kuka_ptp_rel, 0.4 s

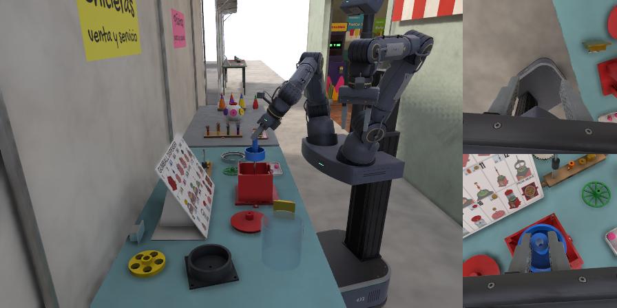R joints -58 60 -16 63 -38 76 98, 521 108 272, 46 -39 -79, -64 -77 1, 20. L joints -9 -7 -30 89 -22 89 26, 309 441 379, 0 0 -100, 74 -67 0, 53. Torso joints 501. Base. Camera 928 1264 641, -24 -91 -34, -96 26 -2

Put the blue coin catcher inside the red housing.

R: PTP_REL {A1 1.47, A2 4.22, A3 0.87, A4 4.55, A5 -2.11, A6 -6.86, A7 6.09}
R: GRIP(0.0)
